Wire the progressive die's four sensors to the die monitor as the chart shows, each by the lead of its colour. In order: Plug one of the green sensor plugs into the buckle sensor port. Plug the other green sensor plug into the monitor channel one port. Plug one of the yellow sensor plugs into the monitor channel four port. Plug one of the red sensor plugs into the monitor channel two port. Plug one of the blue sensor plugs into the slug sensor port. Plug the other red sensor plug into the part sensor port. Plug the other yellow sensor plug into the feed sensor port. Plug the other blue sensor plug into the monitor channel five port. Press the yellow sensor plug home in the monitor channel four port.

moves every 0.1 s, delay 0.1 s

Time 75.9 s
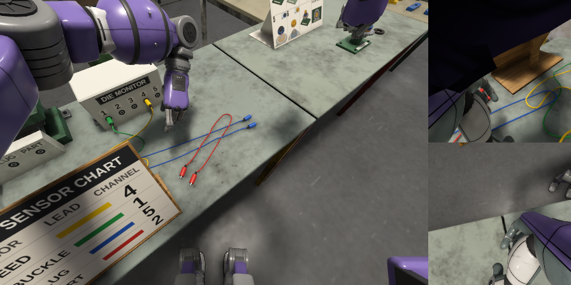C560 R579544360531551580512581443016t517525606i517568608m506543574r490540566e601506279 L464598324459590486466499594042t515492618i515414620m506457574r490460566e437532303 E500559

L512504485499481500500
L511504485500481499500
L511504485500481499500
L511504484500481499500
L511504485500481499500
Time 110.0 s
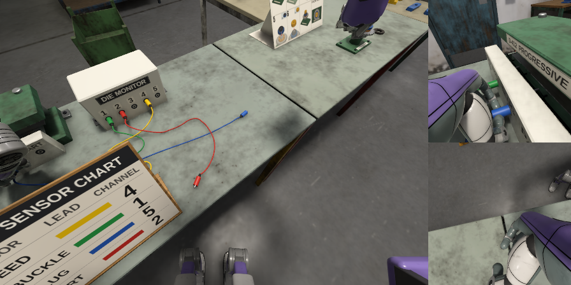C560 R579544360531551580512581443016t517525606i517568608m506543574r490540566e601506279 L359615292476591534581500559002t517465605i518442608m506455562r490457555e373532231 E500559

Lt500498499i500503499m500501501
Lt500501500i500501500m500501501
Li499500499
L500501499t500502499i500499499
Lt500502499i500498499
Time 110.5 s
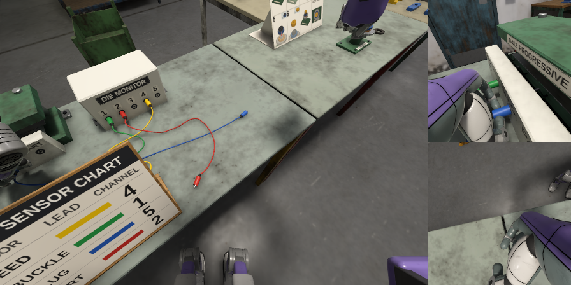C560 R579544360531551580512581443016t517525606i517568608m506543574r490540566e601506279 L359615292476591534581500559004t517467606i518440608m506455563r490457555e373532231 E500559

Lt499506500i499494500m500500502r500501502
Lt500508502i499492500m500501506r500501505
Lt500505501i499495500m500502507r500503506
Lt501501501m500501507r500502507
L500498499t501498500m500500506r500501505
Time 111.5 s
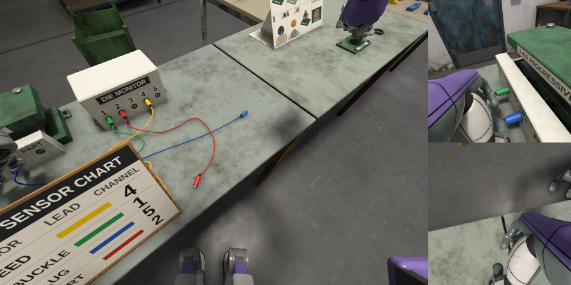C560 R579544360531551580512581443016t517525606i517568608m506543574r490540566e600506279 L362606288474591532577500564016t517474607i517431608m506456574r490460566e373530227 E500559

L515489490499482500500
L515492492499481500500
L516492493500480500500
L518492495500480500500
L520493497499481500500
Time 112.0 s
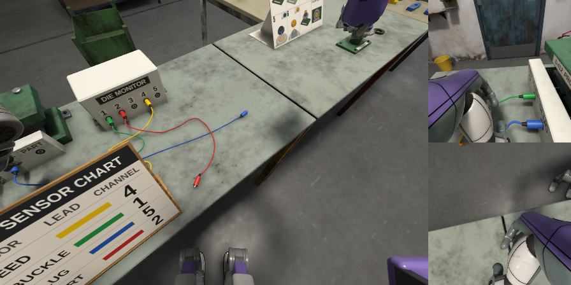C560 R579544360531551580512581443016t517525606i517568608m506543574r490540566e601506279 L370600282464591522551499586016t517475607i517432608m506457574r490460566e373531232 E500559

L524494502499481500500
L529496507500481500500e505499532
L533497511500481500500e508493539
L535496515500481500500
L540497520500480500500
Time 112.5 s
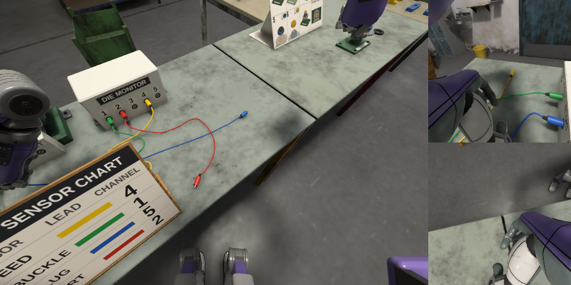C560 R579545360531551580512581443016t517525606i517568608m506543574r490540566e601505279 L385597285459591508517500598016t517475607i517432608m506457574r490460566e376531246 E500559

L544499524500481499500e519497546
L547500527499482499500e523491547
L547500529500482499500e527490546
L548500530500481500500e530495543
L547501529500482500500
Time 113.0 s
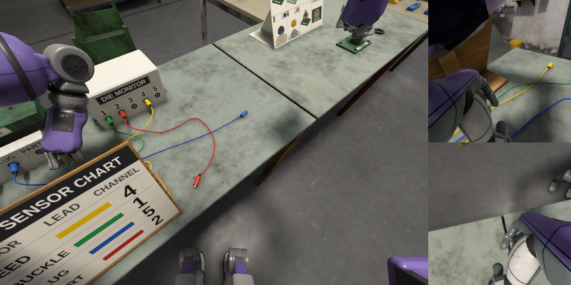C560 R579544360531551580512581443016t517525606i517568608m506543574r490540566e600506279 L409596297459591492482500598016t517475607i517432608m506457574r490460566e387528271 E500559

L548501529501482499500
L548501529501482499500
L548501529501482499500
L547502528500482499500
L549502526501481500500
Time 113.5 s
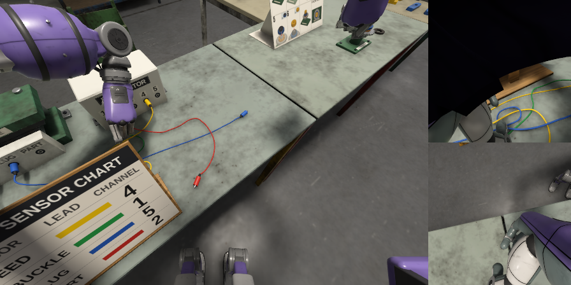C560 R579544360531551580512581443016t517525606i517568608m506543574r490540566e600506279 L436596312463591479450500587016t517475607i517432608m506457574r490460566e403530288 E500559

L549502522501482500500
L550503515501482499500e526504514
L551504507501481499500
L550505495501481500500
L548507483500482500500
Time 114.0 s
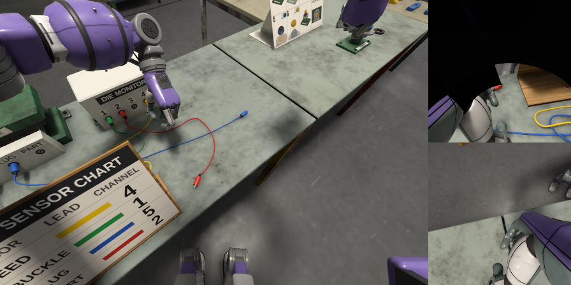C560 R579544360531551580512581443016t517525606i517568608m506543574r490540566e600506279 L463597320472591468424500565016t517475607i517432608m506457574r490460566e419533297 E500559

L545508473500484499500
L539509466501486499500
L536511462501487499500
L532513463500488499500
L522519467500490499500
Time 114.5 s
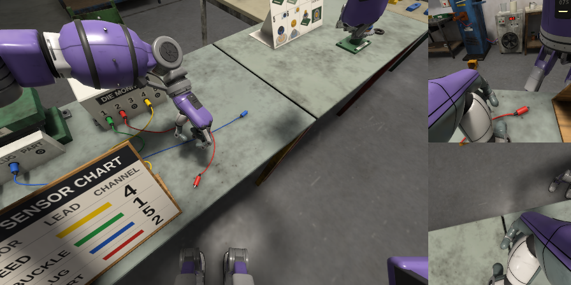C560 R579544360531551580512581443016t517525606i517568608m506543574r490540566e601506279 L486602303482591462409499542016t517475607i517432608m506457574r490460566e417535296 E500559

L510523476501494499500
L502524483501496499500
L499519490500497499500
L498511495
L499504499
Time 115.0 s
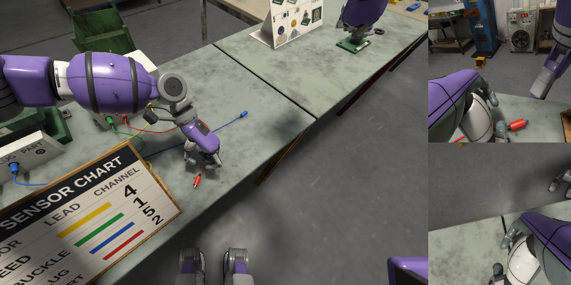C560 R579544360531551580512581443016t517525606i517568608m506543574r490540566e601506279 L490613293486591460405500533016t517475607i517432608m506457574r490460566e414541294 E500559

hold
hold
L498507497
L496515494
L496519492
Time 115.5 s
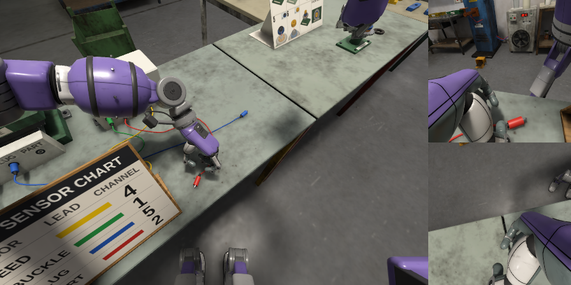C560 R579544360531551580512581443016t517525606i517568608m506543574r490540566e600506279 L489616291486591460406500533016t517475607i517432608m506457574r490460566e413543293 E500559

L496520492
L497517493
L498514494
L498511495
L498509496
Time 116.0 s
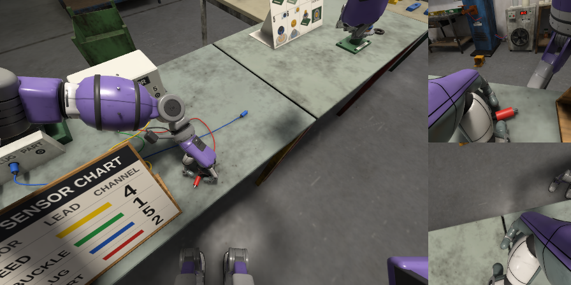C560 R579544360531551580512581443016t517525606i517568608m506543574r490540566e601506279 L488624288486591460406500533016t517475607i517432608m506457574r490460566e413547292 E500559

L499505498
hold
Lt500497500i500503500
Lt500495500i500505500
hold
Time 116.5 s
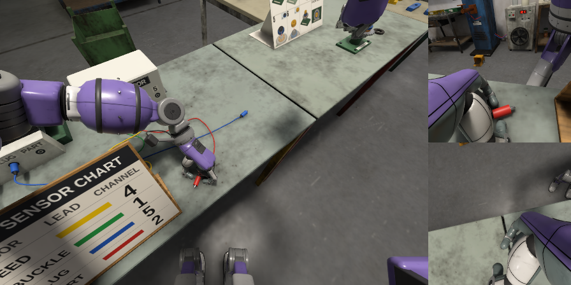C560 R579544360531551580512581443016t517525606i517568608m506543574r490540566e601506279 L487625287486591460406500533014t517474606i517433608m506457574r490460566e413548292 E500559

Li501505500
Li501505500
Lt500498500
Li500505500
Lt500497500i500505500
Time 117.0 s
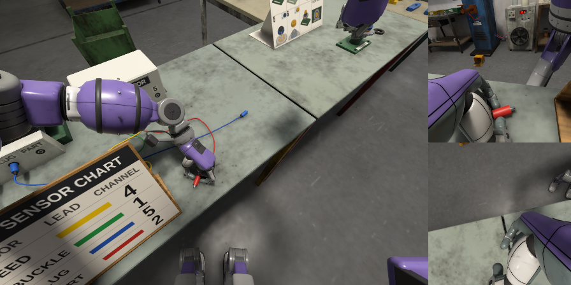C560 R579544360531551580512581443016t517525606i517568608m506543574r490540566e601506279 L487626287486591460406500533006t518469606i519440607m507457574r490460566e413548292 E500559

Li499500500
Lt500494497i501505497m500500499r500500499
Lt501487493i502511493m500500497r500500497
Lt502482490i504517489
Lt501485492i503515491m500500497r500500497
Lt501488495i503512494m500500497r500500497
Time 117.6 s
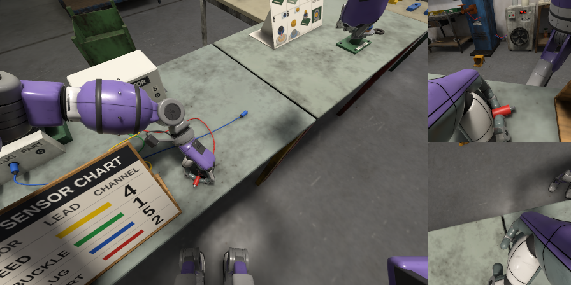C560 R579544360531551580512581443016t517525606i517568608m506543574r490540566e600506279 L487626287486591460406500533002t518466605i518442607m507456572r490460563e413548292 E500559

Lt500493498i501508497m500500497
Li499509496m500500497r500500497
Lt501490495i495510495m500500497r500499497
Lt502488494i501513493m500500497
Lt502486493i503515492m500500497r500499498
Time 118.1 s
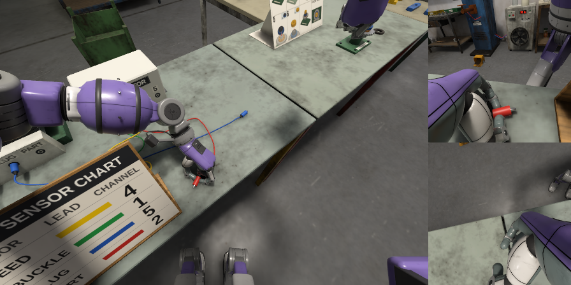C560 R579544360531551580512581443016t517525606i517568608m506543574r490540566e601506279 L487626287486591460406500533002t517466606i518442607m507456567r490459559e413548292 E500559

Lt502484491i504517490m500500497r500499498
L500500500t502481489i504519488m500499498
L500493500m500499498r500499499
L499485501t502482490i504517489
L493478510t502487493i503513492m500499498r500499499
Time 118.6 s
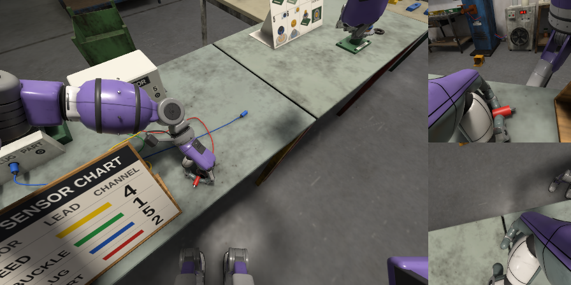C560 R579544360531551580512581443016t517525606i517568608m506543574r490540566e601506279 L487624287486591460406500533002t517466606i519443607m507456563r490458556e413547292 E500559

L486474520t502491496i502509495
L480475530t501492496i502509496
L477479536t501491496i502510495
L476481537t501488494i502512493m500500501
L475481537t501486493i502514491
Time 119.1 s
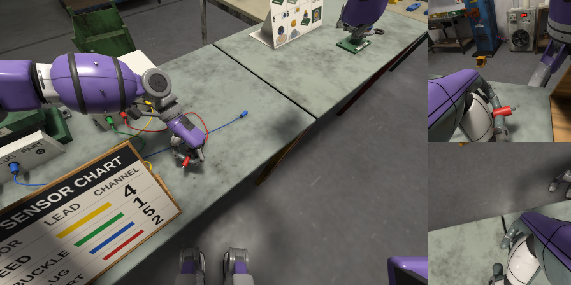C560 R579544360531551580512581443016t517525606i517568608m506543574r490540566e601506279 L479612299487591460405500533003t518466606i519442608m507455562r490457555e409541291 E500559

L474480538t502485492i503516490
L476481537t503483490i502518489
L479483533t503481489i503519488
L484488525
L491493514
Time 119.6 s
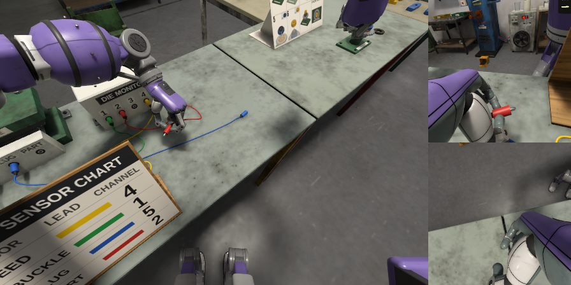C560 R579544360531551580512581443016t517525606i517568608m506543574r490540566e601506279 L466602319487591460405501533002t517466606i519443608m507455562r490457555e411537293 E500559

Lt503482490i504517489
Lt502484491i503516490
L500500500t502489494i502512493m500500499
Lt502492496i502509495
B500500506
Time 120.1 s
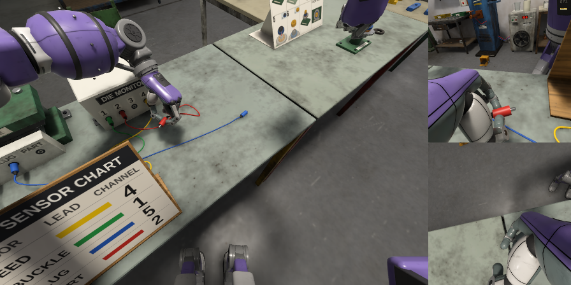C560 R579544360531551580512581443016t517525606i517568608m506543574r490540566e601506279 L464600323486591460406500533002t517466606i521443608m507455562r490457555e412536294 E500559

B500500517
B500500530
B500500541
B500499551
B501499562
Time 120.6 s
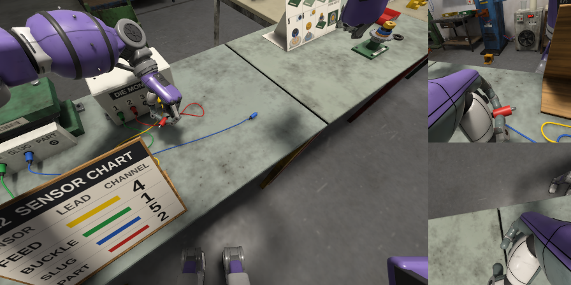C560 R579544360531551580512581443016t517525606i517568608m506543574r490540566e600506279 L464600323486591460406500533003t518466606i519442608m507455562r490457555e412536294 E500559

B501499568
B500499573
B500499575
B500499577
B500499574
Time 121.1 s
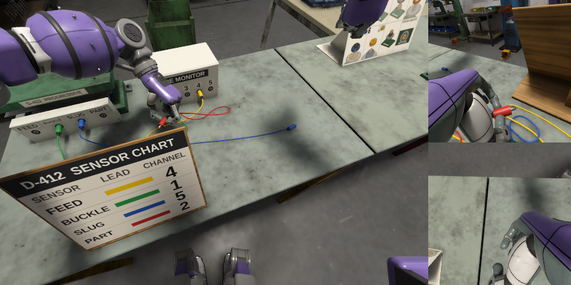C560 R579544360531551580512581443016t517525606i517568608m506543574r490540566e600506279 L464600323486591460406500533003t518466606i519442608m507455562r490457555e412536294 E500559

B501499572
B501499565
B500499557
B500499547
B500499536
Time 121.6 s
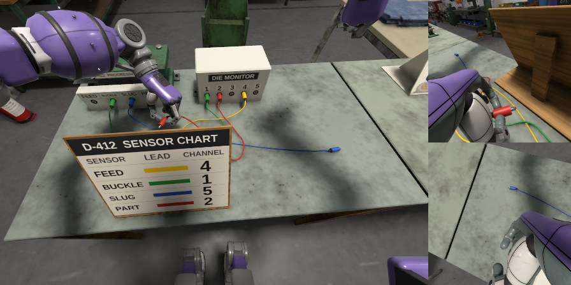C560 R579544360531551580512581443016t517525606i517568608m506543574r490540566e600506278 L464600323486591460406500533003t518466606i519442608m507455562r490457555e412536294 E500559

B500500523
B500500511
hold
L500500500
hold
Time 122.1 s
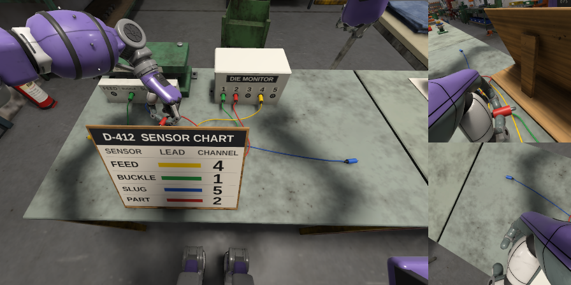C560 R579544360531551580512581443016t517525606i517568608m506543574r490540566e601506279 L464600323486591460406500533003t518466606i519442608m507455562r490457555e412536294 E500559

hold
hold
L500500501500504500500
L500500501500509500500
L501501502500514500500
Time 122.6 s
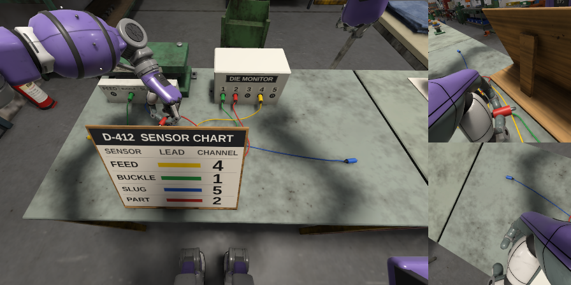C560 R579544360531551580512581443016t517525606i517568608m506543574r490540566e601506279 L464600323484591461408500539003t518466606i519442608m507455562r490457555e415536295 E500559

L501501502500517500500
L500501502500519500500
L500501502500519500500
L500501502500520500500
L500501502500519501500m500500501
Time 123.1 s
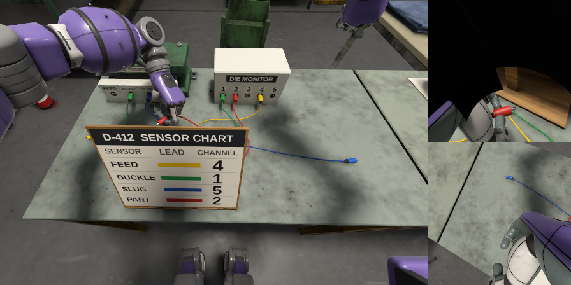C560 R579544360531551580512581443016t517525606i517568608m506543574r490540566e601506279 L463600324473591468424501565003t518466606i519442608m507455562r490457555e423537299 E500559

L500501503500519501500
L500501503500519500500
L500501502501519500500
L500501502501519500500
L499501502500519500500
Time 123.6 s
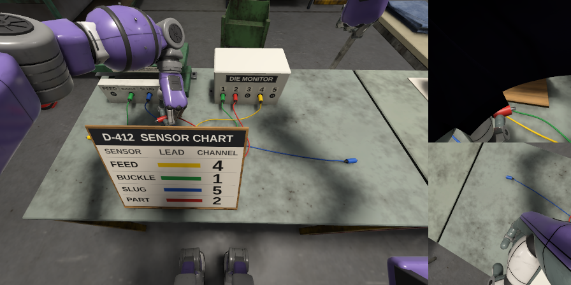C560 R579544360531551580512581443016t517525606i517568608m506543574r490540566e600506279 L463601326464591480452500588003t518466606i519442608m507455562r490457555e433537302 E500559

L499501502500519500500e514492504
L499501503500519500500
L499502504500519500500
L499503503500519501500
L498502504500519500500
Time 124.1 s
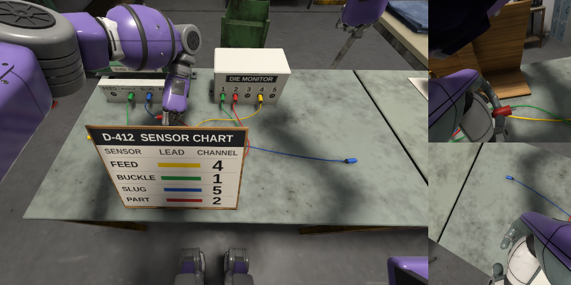C560 R579545360531551580512581443016t517525606i517568608m506543574r490540566e600506279 L462602329459591496490500599003t518466606i519442608m507455562r490457555e441535304 E500559

L498502505500519500500
L498502506500519500500
L498502506500519500500e505493501
L497502506501519500500
L497503506500519500500
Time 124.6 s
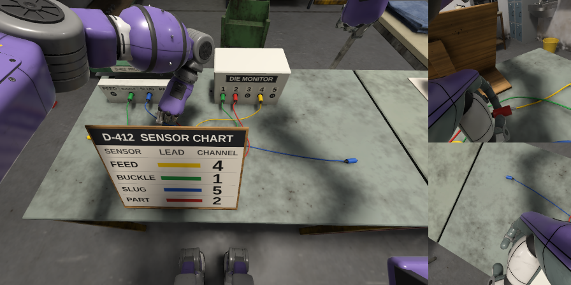C560 R579544360531551580512581443016t517525606i517568608m506543574r490540566e600505279 L461603332460591509522500598003t518466606i519442608m507455562r490457555e443533304 E500559

L497503507500519500500
L497503506500519500500
L497502506500519500500
L496503507500519500500
L496503507500519500500
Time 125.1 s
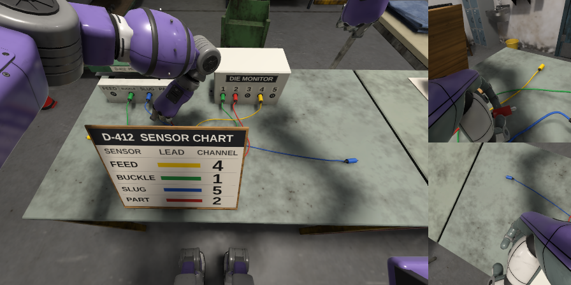C560 R579544360531551580512581443016t517525606i517568608m506543574r490540566e601506279 L459605336466591523555500583003t518466606i519442608m507455562r490457555e443530304 E500559

L496503507500519500500
L496502507500519500500
L497502507500519500500
L496503508500519500500
L496504508500519500500
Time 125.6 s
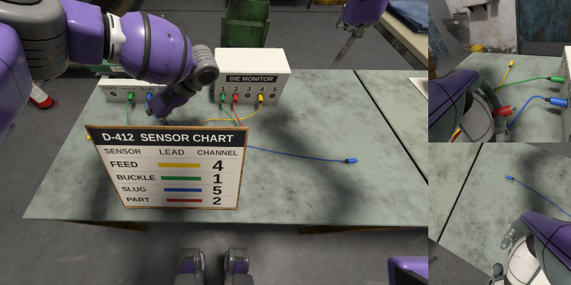C560 R579544360531551580512581443016t517525606i517568608m506543574r490540566e601506279 L458606340476591533581501558003t518466606i519442608m507455562r490457555e440527304 E500559

L495504509500519500500
L496504511500518499500
L496506513500518499500
L497509516500519500500
L499511519500517500500t502490495i501511494e492508498
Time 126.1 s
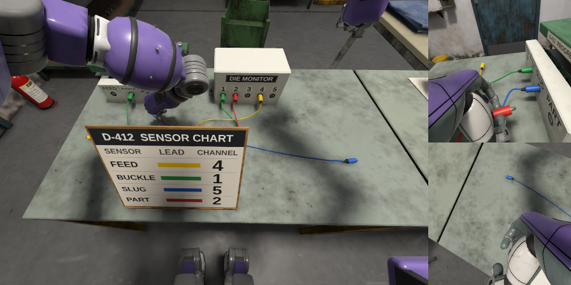C560 R579544360531551580512581443016t517525606i517568608m506543574r490540566e601506279 L456609347490591539597500526003t518466606i519442608m507455562r490457555e435525303 E500559

L499511517500514500500e494511499
L499509514501510500500t502488494i502512493e495511499
L499508511501508500500t501486493i503514492e493511498
L500505508500506500500t501487494i502513492e494508498
L500503504500503500500t501491496i500510494
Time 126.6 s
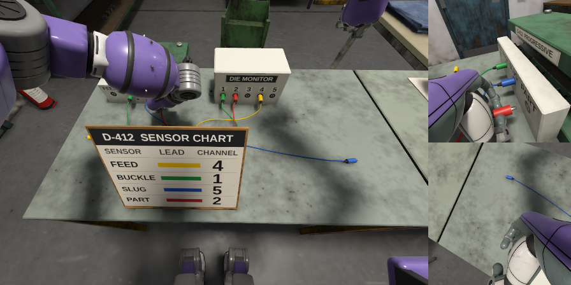C560 R579544360531551580512581443016t517525606i517568608m506543574r490540566e601506279 L456615355498592540600500503002t519466606i519443608m507455562r490457555e432531302 E500559

Li501509495
hold
hold
hold
hold
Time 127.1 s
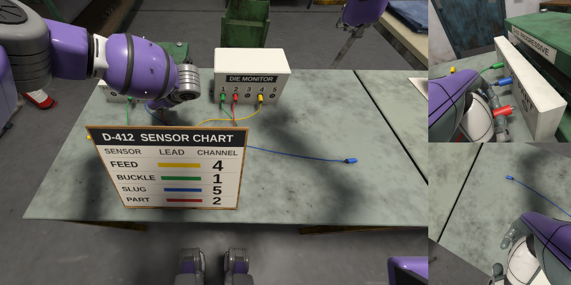C560 R579544360531551580512581443016t517525606i517568608m506543574r490540566e601506279 L456615355499591541600500503003t519466606i519442608m507455562r490457555e431531302 E500559

hold
L501500500
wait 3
L500500502499502500500
L500500505499503499500
L499500506499503499500
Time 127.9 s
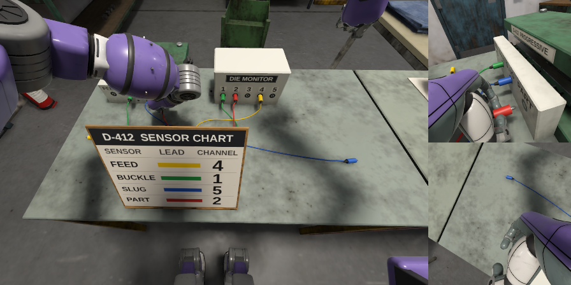C560 R579544360531551580512581443016t517525606i517568608m506543574r490540566e601506279 L456615356499592540600500501003t519466606i519442608m507455562r490457555e432531302 E500559

L499500506499503500500
L500500505499502500500
L501500504
L500500504
L500500504
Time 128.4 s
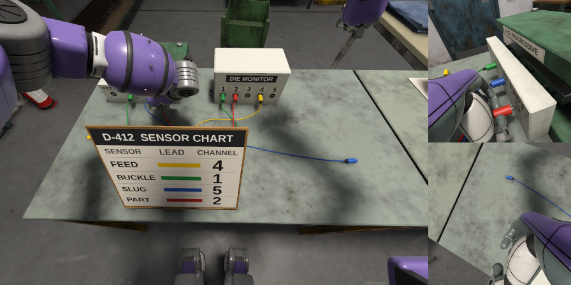C560 R579544360531551580512581443016t517525606i517568608m506543574r490540566e601506279 L456615359501592539600500498003t519466606i519442608m507455562r490457555e432531302 E500559

L500500503
L500500504t500490496i501511494
Lt501488495i502512493
Lt502486493i503514491
Lt502485492i502516490
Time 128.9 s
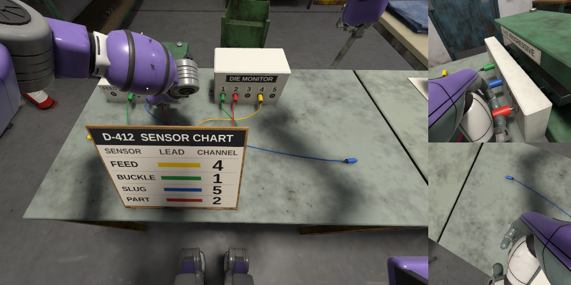C560 R579544360531551580512581443016t517525606i517568608m506543574r490540566e601506279 L456615360501592538600500498003t518466606i519442608m507455562r490457555e432532302 E500559

Lt502483491i500518488
Lt503481489i503519487
L501500502
L501500504
L501500507
